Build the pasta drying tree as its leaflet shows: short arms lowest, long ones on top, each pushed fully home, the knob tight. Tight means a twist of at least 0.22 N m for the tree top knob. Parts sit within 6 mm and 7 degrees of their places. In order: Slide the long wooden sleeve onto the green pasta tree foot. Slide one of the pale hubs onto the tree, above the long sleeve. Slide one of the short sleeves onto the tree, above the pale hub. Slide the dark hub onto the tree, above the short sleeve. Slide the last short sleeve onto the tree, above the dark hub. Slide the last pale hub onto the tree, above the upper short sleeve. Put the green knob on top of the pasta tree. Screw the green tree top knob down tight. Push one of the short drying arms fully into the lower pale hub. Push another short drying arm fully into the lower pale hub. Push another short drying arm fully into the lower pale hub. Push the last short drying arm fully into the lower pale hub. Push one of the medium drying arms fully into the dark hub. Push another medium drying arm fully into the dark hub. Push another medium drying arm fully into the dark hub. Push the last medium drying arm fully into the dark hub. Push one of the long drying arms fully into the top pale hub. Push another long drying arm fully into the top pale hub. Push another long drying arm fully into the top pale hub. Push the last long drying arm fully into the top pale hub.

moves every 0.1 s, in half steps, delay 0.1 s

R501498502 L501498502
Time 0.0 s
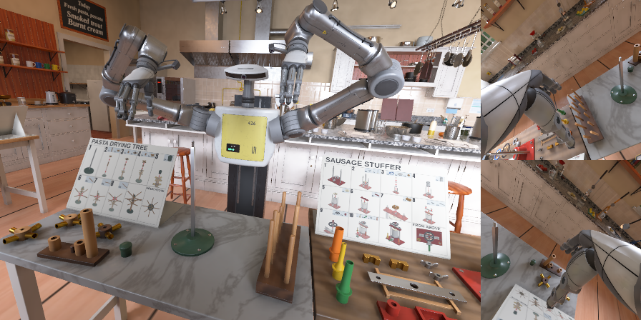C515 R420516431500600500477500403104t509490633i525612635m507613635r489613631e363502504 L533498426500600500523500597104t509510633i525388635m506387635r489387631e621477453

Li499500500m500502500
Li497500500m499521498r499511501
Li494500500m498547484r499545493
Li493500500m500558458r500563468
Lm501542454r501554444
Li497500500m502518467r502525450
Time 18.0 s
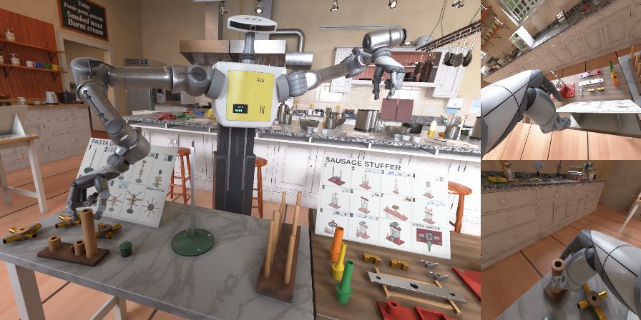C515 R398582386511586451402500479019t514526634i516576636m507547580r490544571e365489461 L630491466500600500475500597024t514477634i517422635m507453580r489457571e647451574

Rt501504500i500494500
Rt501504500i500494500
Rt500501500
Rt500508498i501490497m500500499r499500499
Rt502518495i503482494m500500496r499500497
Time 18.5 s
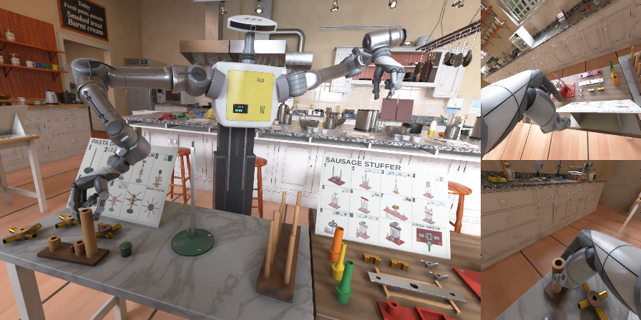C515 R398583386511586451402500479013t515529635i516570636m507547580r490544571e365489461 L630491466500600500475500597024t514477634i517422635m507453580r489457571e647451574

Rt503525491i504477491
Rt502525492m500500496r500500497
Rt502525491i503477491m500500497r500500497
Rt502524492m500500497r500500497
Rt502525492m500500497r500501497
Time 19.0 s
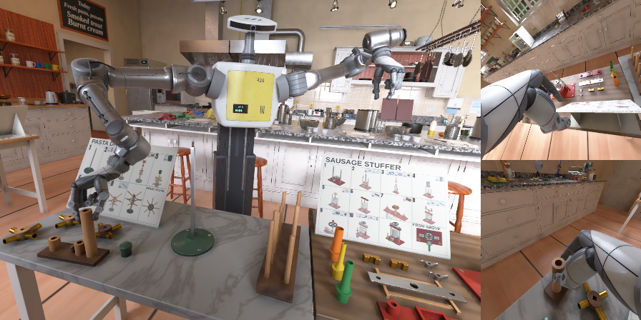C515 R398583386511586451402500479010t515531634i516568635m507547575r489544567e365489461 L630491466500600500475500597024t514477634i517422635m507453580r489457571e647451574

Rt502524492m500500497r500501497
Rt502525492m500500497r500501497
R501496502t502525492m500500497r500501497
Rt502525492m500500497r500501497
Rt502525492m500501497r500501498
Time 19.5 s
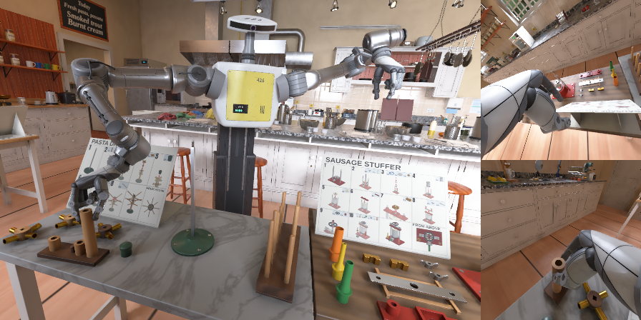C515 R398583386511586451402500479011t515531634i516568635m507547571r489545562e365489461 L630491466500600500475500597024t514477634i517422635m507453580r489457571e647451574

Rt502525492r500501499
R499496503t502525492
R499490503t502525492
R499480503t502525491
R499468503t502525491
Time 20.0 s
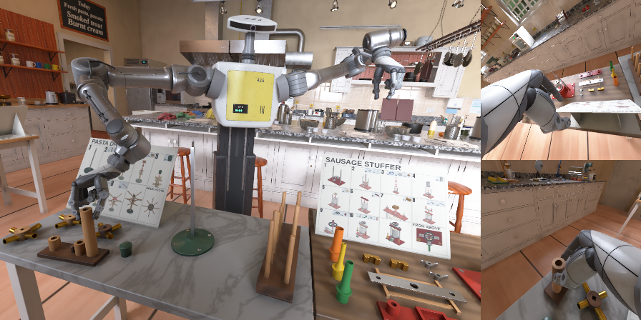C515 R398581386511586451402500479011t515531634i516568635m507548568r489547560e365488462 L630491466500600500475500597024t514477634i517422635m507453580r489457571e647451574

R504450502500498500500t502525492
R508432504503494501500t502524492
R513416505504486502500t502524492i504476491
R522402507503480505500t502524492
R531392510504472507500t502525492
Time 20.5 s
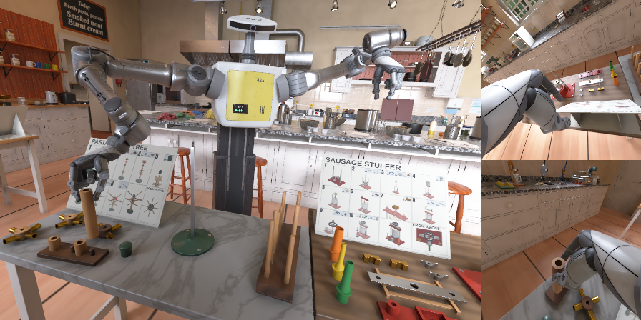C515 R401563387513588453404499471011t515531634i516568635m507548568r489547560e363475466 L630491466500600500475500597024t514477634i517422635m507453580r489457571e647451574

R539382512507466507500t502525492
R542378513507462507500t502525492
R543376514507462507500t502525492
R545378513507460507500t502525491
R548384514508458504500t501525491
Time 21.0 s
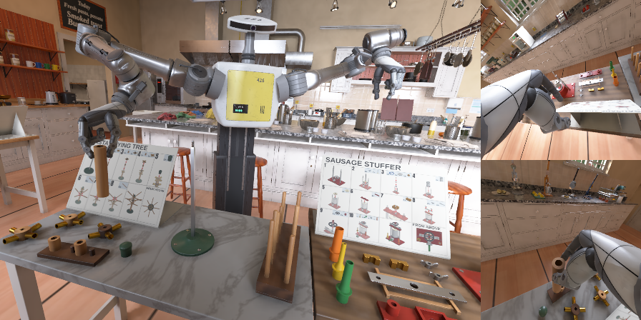C515 R412532391519591464419495442011t515531634i516568635m507548568r489547560e363456477 L630491466500600500475500597024t514477634i517422635m507453580r489457571e647451574

R554394516508454504500t501525491
R561408519507452503500t501524492
R568422522507450500500t501524492
R575438522506446498500t501524492
R581448523507444496500t501524492
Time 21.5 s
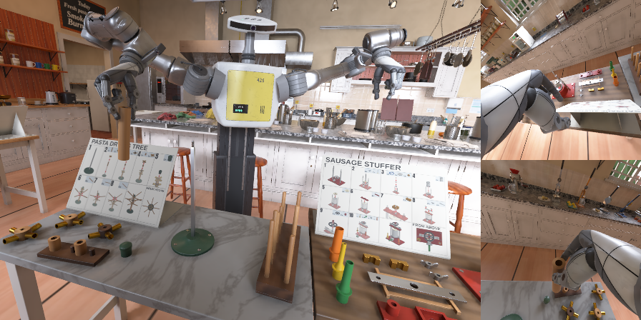C515 R427512396527594479445497416011t515531634i516568635m507548568r489547560e364448485 L630491466500600500475500597024t514477634i517422635m507453580r489457571e647451574

R582454524507442496500t501524492
R583458526504442492500t501524492
R584462528502444489500t501524492
R582468529502446484500t501524492
R579474528501450480500t501524492
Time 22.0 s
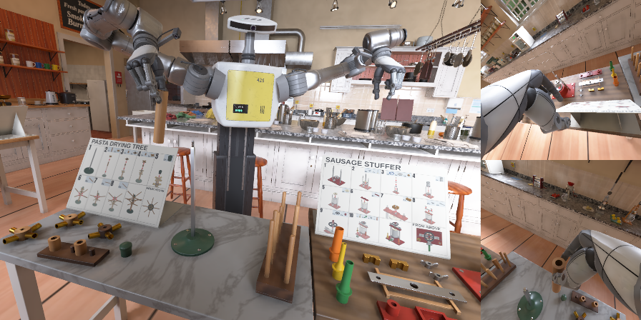C515 R451501404538592501497502400011t515531634i516568635m507548568r489547560e364449483 L630491466500600500475500597024t514477634i517422635m507453580r489457571e647451574

R570480525498456479500t501524492
R558488521498464482500t501524492
R542494515500474486500t501524492
R526498509500486490500t501524492
R511500505501494494500t501524492
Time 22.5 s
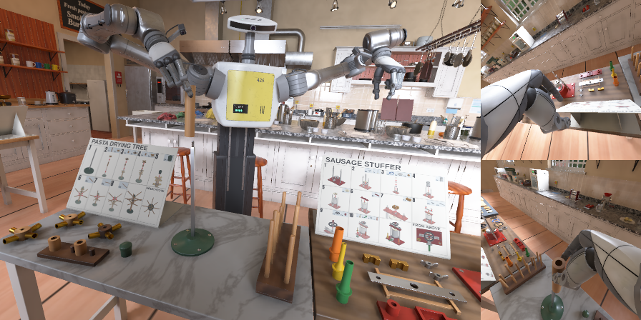C515 R464498409547587512524500403011t515531634i516568635m507548568r489547560e364452479 L630491466500600500475500597024t514477634i517422635m507453580r489457571e647451574

Rt501524492
R499500503499498498500t501524492 L499498503
Rt501524492
Rt501524492
Rt501524492
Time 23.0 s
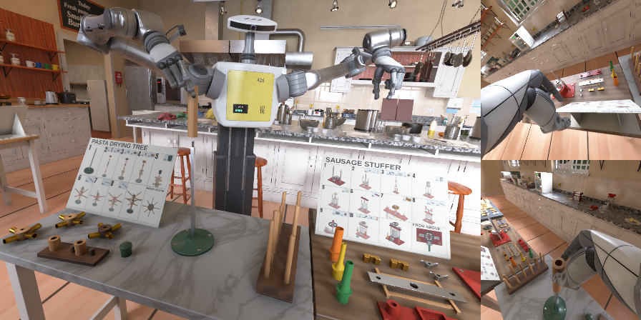C515 R465498409548587513526500403011t515531634i516568635m507548568r489547560e364452479 L631491466500600500475500597024t514477634i517422635m507453580r489457571e647451574

Rt501524492
Rt501524492
Rt501524492
Rt501524492
Rt501524492
Rt500524492
Rt500524492
R499500503t500524492
R499504503t500524492
R499510503t500524492
R498516501499500498500t500524492
R498520501t500524492
R498524501t500524492
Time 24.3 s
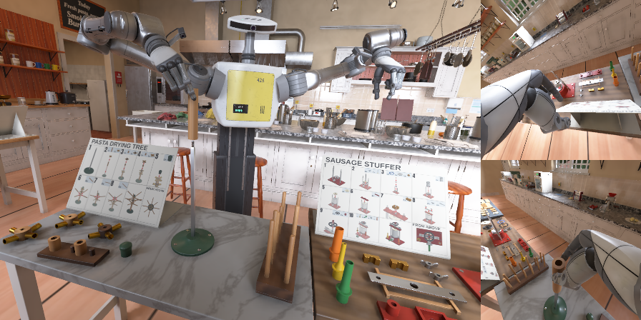C515 R465500409549587513526500403011t515531634i516568635m507548568r489547560e363453478 L631491466500600500475500597024t514477634i517422635m507453580r489457571e647451574

R499528503t500524492
R499534503t500524492
R499546503t500524492
R499562503t500524492
R498578501t500524492
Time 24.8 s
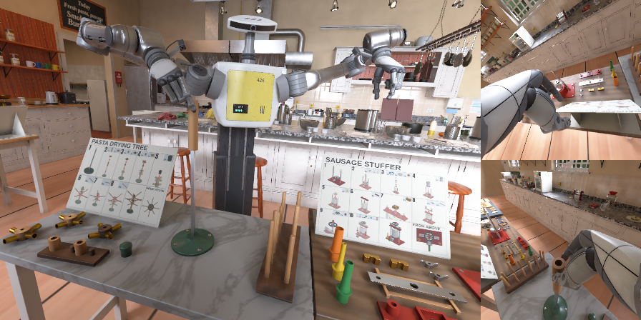C515 R465509409549586512526499403011t515531634i516568635m507548568r489547560e363455477 L631491466500600500475500597024t514477634i517422635m507453580r489457571e647451574

R498590501t500524492
R498594501500502500500t500524492
R497596502t500524492e503538472
R497596502t500524492e503540472
R499594503t500524492e506546467
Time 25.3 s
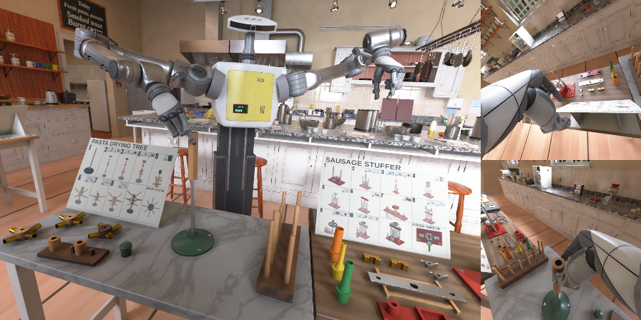C515 R465532409549586513525500403011t515531634i516568635m507548568r489547560e363464471 L630491466500600500475500597024t514477634i517422635m507453580r489457571e647451574

R499594503t500524492e506552467
R499594503t500524492e504562473
R498596501t500525492e507564474
R498596501t500524492e505568479
R498592501t500524492
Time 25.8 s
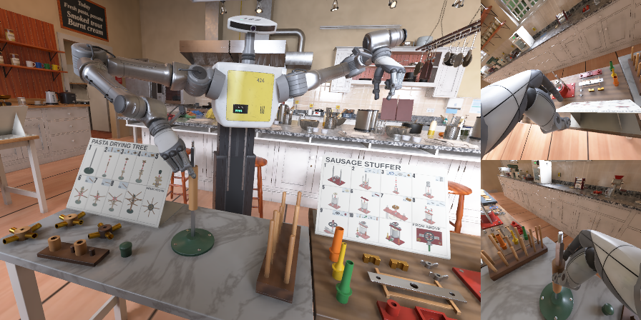C515 R465558409550586513526500403011t515531634i516568635m507548568r489547560e364478463 L630491466500600500475500597024t514477634i517422635m507453580r489457571e647451574

R498588501t500525491
R498570501t500525491
R499552503t500525491
R499530503t500524492
R498514501t500524492
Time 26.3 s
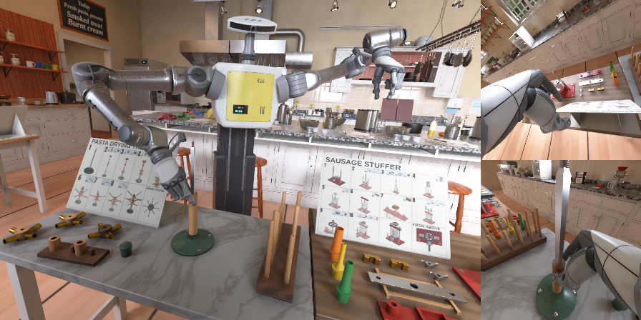C515 R465578409550586513526500403011t515531634i516568635m507548568r489547560e366493461 L630490466500600500475500597024t514477634i517422635m507453580r489457571e647452574

Rt500524492
Rt499524492
Rt499524492
Rt499524492
Rt499519494i503482494
Rt500506499i501494499
R499498503t500499500i500501500
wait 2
R497494499t500499500i500500499
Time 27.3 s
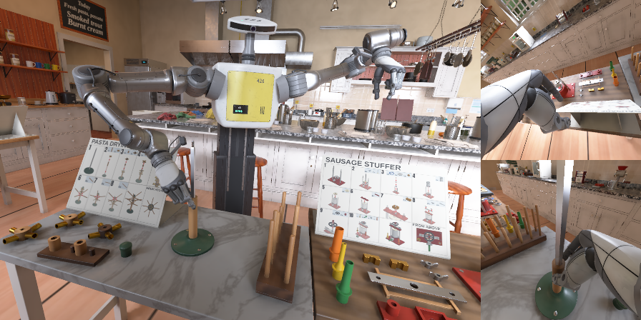C515 R465580409549586512525499403014t515529634i516570636m507548568r489547560e366495461 L631491466500600500475500597024t514477634i517422635m507453580r489457571e647452574

R493488500t500498500i500502500
R487476499t499494500i500507500m500499503r500499503
R482468498t499491499i500510500m500500505r500499506
R471462496501506502500t499494500m500500506
R458464495504514502500t500501500i500501500m500500507r500499506
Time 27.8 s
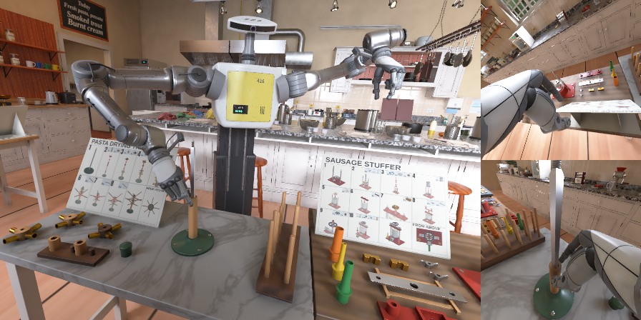C515 R462576408549586512525499403022t514524634i516577635m507548571r489546563e365490461 L630491466500600500475500597024t514477634i517422635m507453580r489457571e647452574

R445470496508524504500t500500501i500501500m500500506r500499505
R436480498509534506500t499496500i500504500m500499505r500498504
R427494496511542509500t499493500i500507500
R423500494512550511500i500505500r500499501
R421504493513554513500m500500501
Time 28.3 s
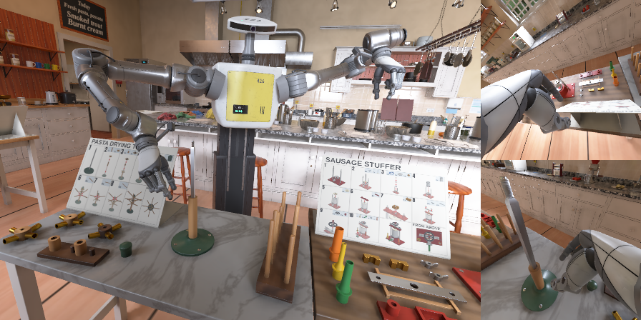C515 R446570406547588505497508400032t513517634i516584635m507547579r489543571e361478470 L630490466500600500475500597024t514477634i517422635m507453580r489457571e647452574

R419504494513554513500
R417506495512554511500
R418506497509556510500
R418506500508556512500
R417508503505556511500
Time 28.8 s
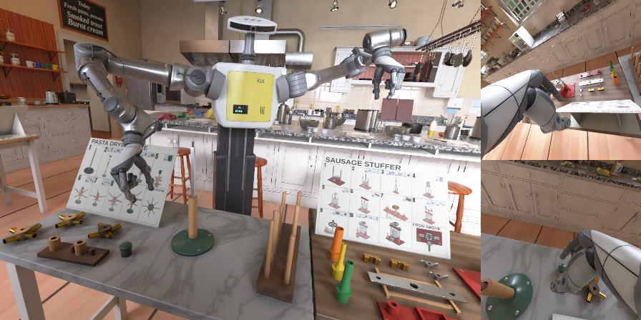C515 R425572404539592494450515415034t513516634i516586635m507547580r489543571e360474474 L630491466500600500475500597024t514477634i517422635m507453580r489457571e647452573

R416508504500556510500
R416510504497556509500
R417510505497556509500
R417510505495558511500
R417510505495558511500
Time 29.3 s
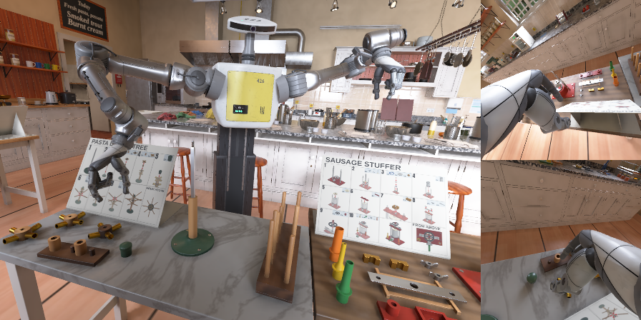C515 R405574404527594479417511445034t513516634i516586635m507547580r489543571e360473475 L630490466500600500475500597024t514477634i517422635m507453580r489457571e647452573

R417512505495556511500
R417512505497556509500
R418512504497558509500
R420514506494558509500
R421520505492556510500
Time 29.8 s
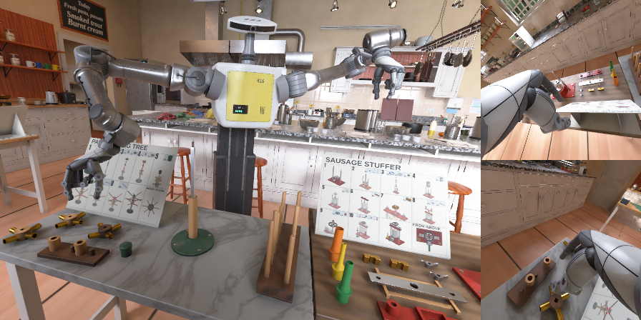C515 R380577404503594466400502497034t513516634i516586635m507547580r489543571e360479474 L630490466500600500475500597024t514477634i517422635m507453580r489457571e647452573

R423526508492556510500
R427534510491556508500
R430542511490556509500
R433548511488556511500
R436550512487556509500
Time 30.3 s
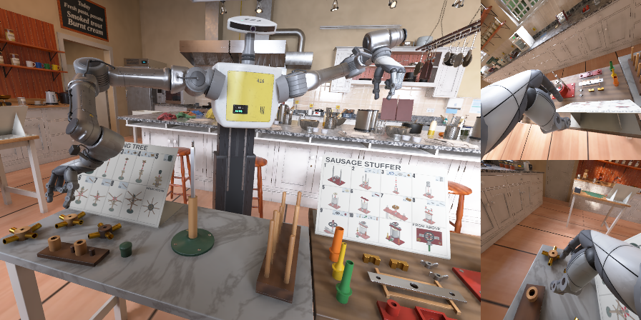C515 R362584406481591463409497541034t513516634i516586635m507547580r489543571e360489472 L630490466500600500475500597024t514477634i517422635m507453580r489457571e647452573

R436550512487556509500
R437548511487552509500
R442546508487546509500
R454540507491538508500
R465532505494528506500
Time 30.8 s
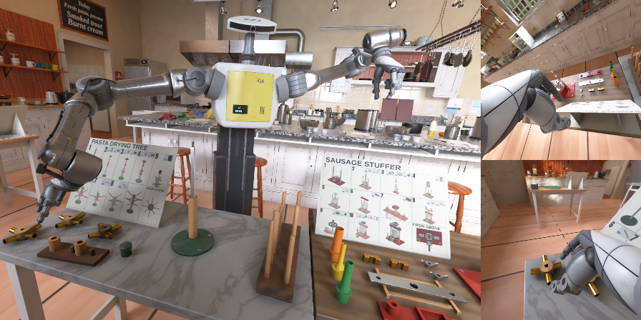C515 R344596408457584467438499578034t513516634i516586635m507547580r489543571e364505468 L630490466500600500475500597024t514477634i517422635m507453580r489457571e647452574

R477520501495518503500
R487510502
R496504501498502501500
hold
hold
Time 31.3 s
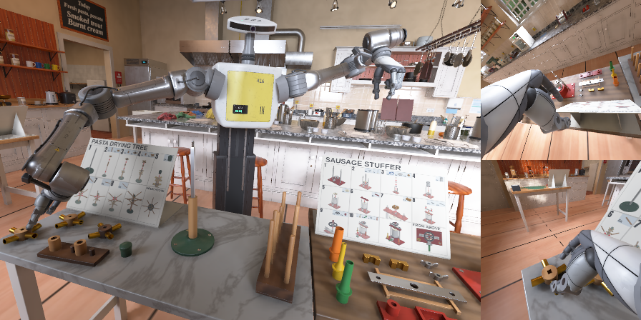C515 R338602408450582471450500587034t513516634i516586635m507547580r489543571e366511466 L630490466500600500475500597024t514477634i517422635m507453580r489457571e647452574

hold
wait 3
R498502501
R494508499
R489516495
R484522494
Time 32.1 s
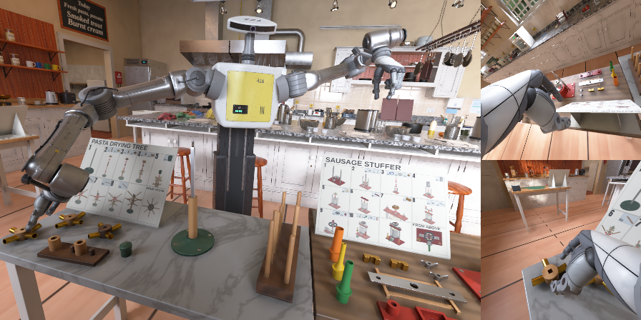C515 R338603408450582471450500586034t513516634i516586635m507547580r489543571e367512466 L630490466500600500475500597024t514477634i517422635m507453580r489457571e647452574

R481528493
R483528492t500502500i500498500
R488520493t501506500i500495500
R492510496t501505500
R497504499i500495500
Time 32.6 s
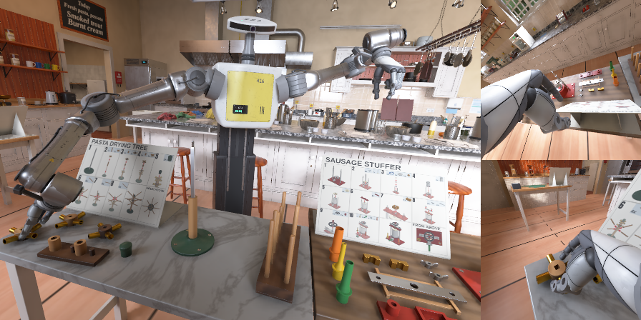C515 R333610405450582472450500587029t513519634i516582635m507547580r489543571e370518463 L630490466500600500475500597024t514477634i517422635m507453580r489457571e647452574

R499500503t501503500i500495500
hold
Rt501504500i500496500
Rt501504500i500496500
Rt500499500i500495500
Rt500505499i500495499
Rt501516496i502485496m500500497r500501498
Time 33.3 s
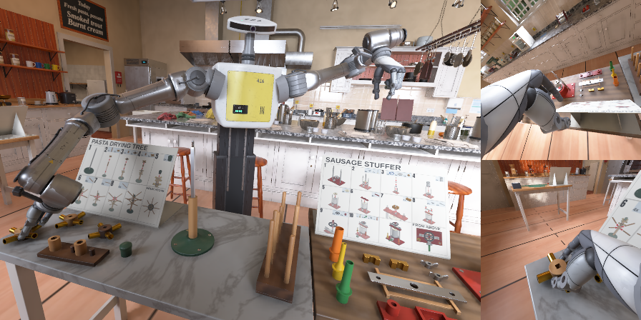C515 R333610405450582471450500586022t514523634i516575635m507547580r489543571e370518463 L630490466500600500475500597024t514477634i517422635m507453580r489457571e647452574

Rt502527493i503477493r500500497
Rt503528492i504476492m500500496r500500497
Rt503528492i504474492m500500497r500500497
R499492503t502528492m500500497r500500497
R501486502t502527492m500500497r500500497
R501476502t502527492m500500497r500501497
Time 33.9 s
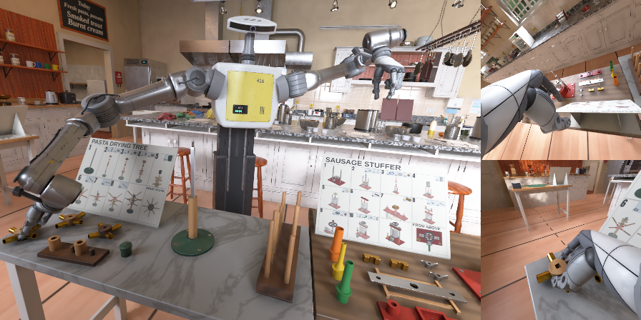C515 R333610405450582471450500586020t514525634i518574635m507547575r489544566e370518464 L630490466500600500475500597024t514477634i517422635m507453580r489457571e647452574

R504466502499502498500t502528492m500500497r500501497
R509448503496504498500t502527492m500500497r500501497
R519430504492508496500t503527492m500500497r500501497
R532416505490512492500t503527492m500501497
R542406508488516489500t503527492r500501499
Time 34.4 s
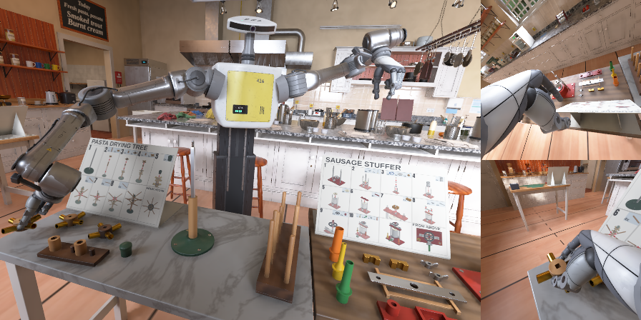C515 R335600406451582470452503588020t514525634i518574635m507547570r489545562e366510466 L630490466500600500475500597024t514477634i517422635m507453580r489457571e647452574

R552398509484520487500t503527492i502474491r500501499
R559392509480524485500t503527492m500501499
R563390508479524483500t503527492
R564390510480524482500t503527492
R564390510480526482500t503527492
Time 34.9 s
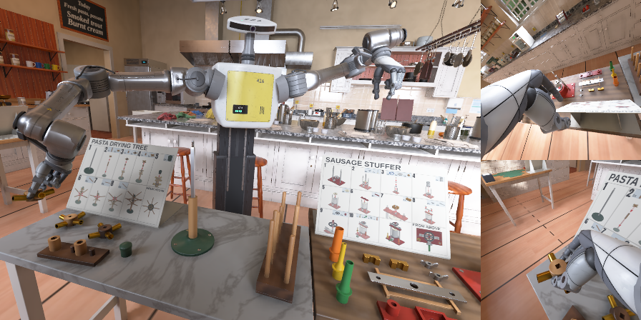C515 R350572407455582465471524593020t514525634i516574635m507549568r489546560e360487472 L630490466500600500475500597024t514477634i517422635m507453580r489457571e647452573

R564390510482526483500t503527492
R569398509484526484500t503527492
R578408508487528485500t503527492
R589422507492530484500t503527492
R600434505496532483500t503527492
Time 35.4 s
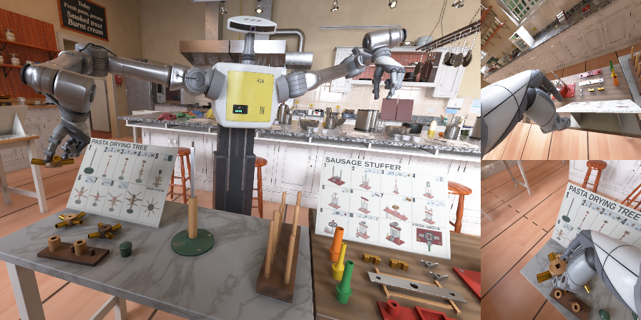C515 R366548409457582462495539592020t514525634i516574635m507549568r489546560e360473475 L630490466500600500475500597024t514477634i517422635m507453580r489457571e647452573

R610450503500534483500t502527492e513534458
R615460499506536484500t502527492e520530443
R621464500508536483500t502527492e528514435
R621464500508536483500t502527492e531504438
R622464502509536484500t502527492e532504440
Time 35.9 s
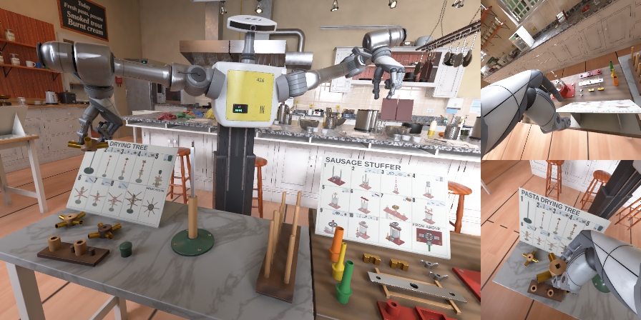C515 R398535410460589478531536588021t514525634i516574635m507549568r489546560e365477462 L630491466500600500475500597024t514477634i517422635m507453580r489457571e647451574

R622464502510536486500t502527492e535510438
R623466499514538488500t502527492e546516428
R621468498518538490500t502527492e553516425
R622470495524538496500t502527492e560518421
R623472492531538499500t502527492e571514419 Le501500497
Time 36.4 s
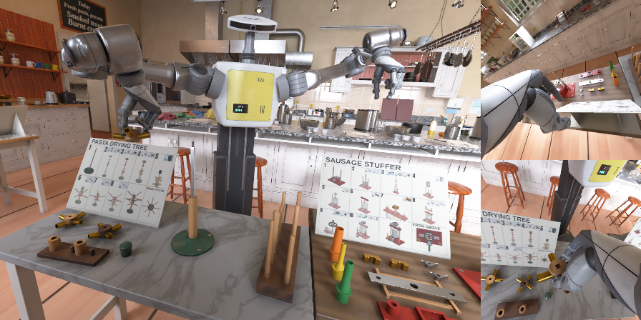C515 R429527410464593501561523576021t514525634i516574635m507549568r489546560e377480444 L630491466500600500475500597024t514477634i517422635m507453580r489457571e647451574

R623472489534538501500t502527492
R619476490536536503500t502527492
R605482492533532502500t501527492
R588492494528528503500t501527492
R565500497521522503500t501527492
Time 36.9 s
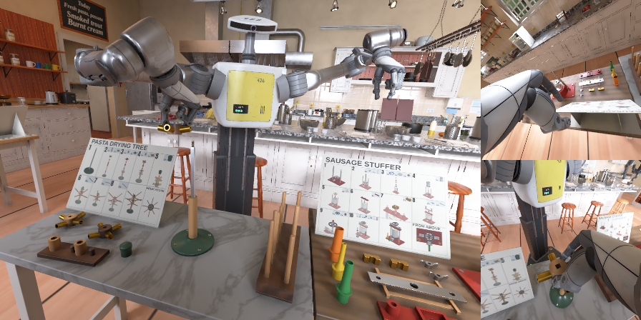C515 R456521409467587536580506560021t514525634i516574635m507549568r489546560e392485430 L631491466500600500475500597024t514477634i517422635m507453580r489457571e646451574

R545504499514514500500t501527492
R524506500507508500500t501527492
R508508502t501527492
Rt501527492
Rt501527492
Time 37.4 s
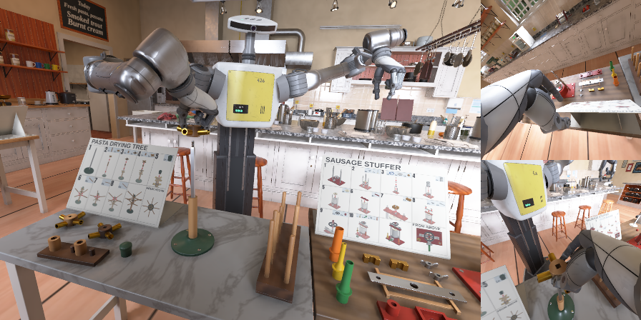C515 R467522409471582549586501550021t514525634i516574635m507549568r489546560e399489425 L631491466500600500475500597024t514477634i517422635m507453580r489457571e646451574

Rt501527492
Rt501527492
Rt501527492
Rt501527492i505474491
Rt501527492
Rt500527492
Rt500527492
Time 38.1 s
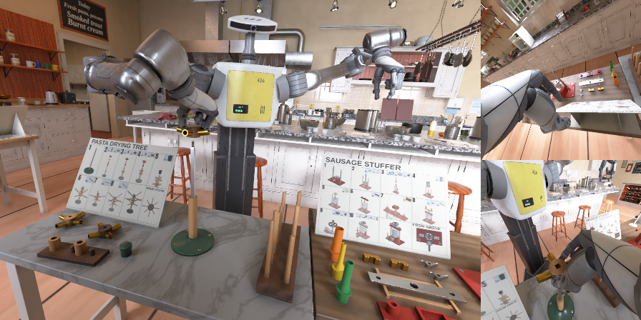C515 R467522408471582549586501550020t514525634i518574635m507549568r489546560e399489425 L631491466500600500475500597024t514477634i517422635m507453580r489457571e646451574

Rt500527492
Rt500527492
Rt500527492
Rt500527492
R498500504t501527492
Rt501527492
Rt501527492
Rt501527492
Rt501527492
R498498501t501527492
R498500501t501527492
R498504501499502503500t501527492
R498512501t501527492
